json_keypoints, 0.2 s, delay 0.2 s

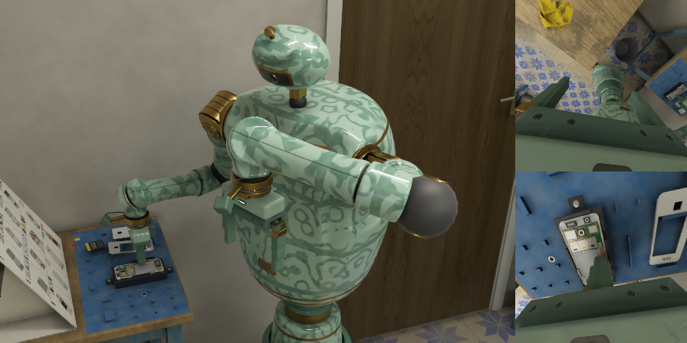R 223 -420 41, 0 -1 -100, -44 -90 1, 0. L 366 187 435, 0 0 -100, 0 -100 0, 110. Base. Camera 1017 880 1074, -62 -64 -45, -72 69 -1
{"right": {"points": [223.6, -419.0, 161.3, 227.8, -411.1, 41.2, 219.1, -429.1, 41.4]}, "left": {"points": [366.6, 187.1, 555.3, 366.3, 121.6, 435.6, 366.2, 251.5, 435.0]}, "base": [0.0, 0.0, 0.000]}

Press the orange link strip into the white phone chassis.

{"right": {"points": [224.1, -420.3, 160.1, 228.0, -411.3, 40.1, 219.2, -429.3, 40.1]}, "left": {"points": [368.2, 184.2, 555.9, 367.7, 118.9, 436.1, 367.6, 248.9, 435.8]}, "base": [0.1, -0.1, 0.000]}
